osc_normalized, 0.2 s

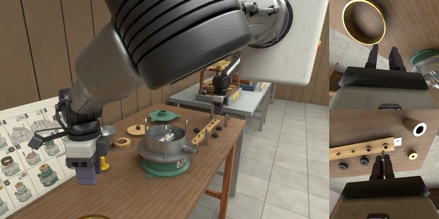R 298 -365 76, 1 0 -100, 4 -100 0, 6. L 305 521 189, -1 0 -100, 53 -85 0, 30. Base. Camera -71 789 505, 50 -79 -34, -84 -54 1

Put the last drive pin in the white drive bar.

[0.004, 0.203, 0.123, 0.000, 0.000, 0.000, 0.99, 0.000, 0.000, 0.000, 0.000, 0.000, 0.000, 0.37, 0.000, 0.000, 0.000]
